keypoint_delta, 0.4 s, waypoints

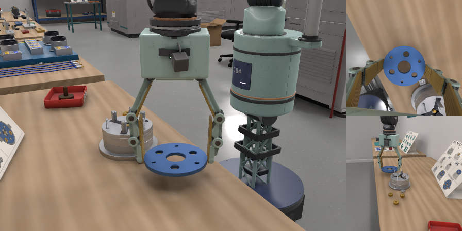R 2 323 607, 0 100 0, -100 0 4, 127. Camera 1231, 0 37 93, 100 1 0

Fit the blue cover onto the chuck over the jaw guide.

R491441511493500499509501499
